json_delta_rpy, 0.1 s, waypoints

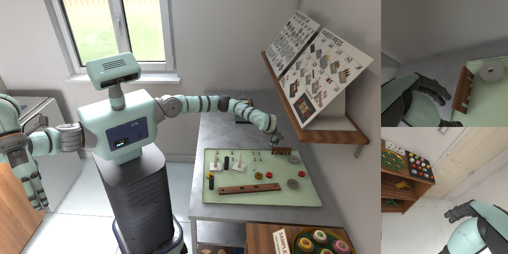R 456 -326 436, 0 0 -100, 100 0 0, 81, tips 13 -10 103, 18 89 104, 3 90 105. L 418 630 94, 2 -2 -100, 26 -97 2, 36, tips 13 -15 104, 20 -63 105, 5 -64 105. Base. Camera 989 -219 874, -70 43 -57, 55 83 -4

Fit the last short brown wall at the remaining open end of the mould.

{"right": {"position": {"x": 0.3, "y": -0.6, "z": -0.4}, "rotation": {"roll": 0.2, "pitch": -0.1, "yaw": 0.0}}, "left": {"position": {"x": 2.1, "y": 11.7, "z": -2.0}, "rotation": {"roll": 0.4, "pitch": 0.3, "yaw": 9.0}, "grip": 0.45, "thumb": {"thumb_x": 0.1, "thumb_y": 0.6, "thumb_z": -0.4}, "index": {"index_x": 0.5, "index_y": -0.8, "index_z": 0.0}, "middle": {"middle_x": -0.5, "middle_y": -0.4, "middle_z": 0.0}}, "base": {"forward": 0.1, "left": -0.3, "turn_left": 0.0}}
